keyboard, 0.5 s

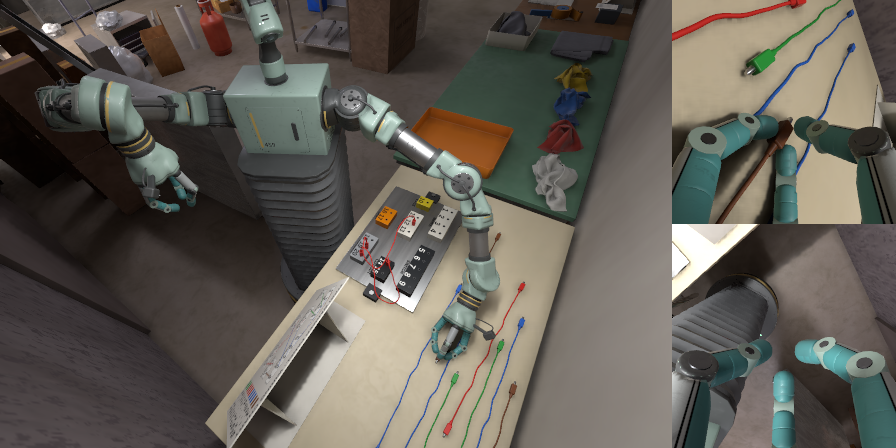R -400 479 446, 0 100 0, -99 0 16, 23, tips 0 -20 147, 17 10 146, -17 9 146. L 207 930 211, -50 52 -69, -31 -86 -41, 18, tips 0 18 146, 15 -6 146, -15 -7 146. Base. Camera 947, -8 80 59, 99 10 0

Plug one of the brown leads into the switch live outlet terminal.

R> s1 L> f1 s1 x18 thumb 0 -3 0 index -23 13 -14 middle 16 9 -10
